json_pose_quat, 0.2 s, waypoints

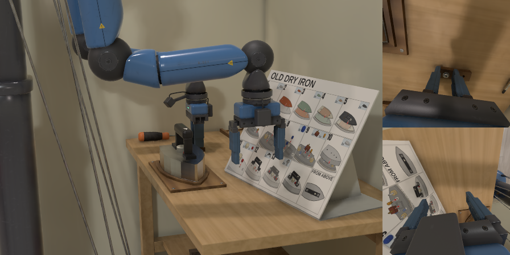R 420 -300 912, 0 1 -100, -100 0 0, 94. L 416 200 828, 0 0 -100, 5 100 0, 29. Base. Camera -77 -1615 1296, 25 94 -22, 97 -26 -3
{"right": {"position": [0.420, -0.300, 0.912], "rotation": [0.003, -0.708, 0.707, 0.000], "gripper": 0.094}, "left": {"position": [0.416, 0.200, 0.828], "rotation": [0.000, 0.024, 1.000, 0.000], "gripper": 0.029}, "base": [0.000, 0.000, 0.000]}

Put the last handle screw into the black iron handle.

{"left": {"position": [0.416, 0.200, 0.826], "rotation": [0.001, 0.024, 1.000, 0.000], "gripper": 0.000}}
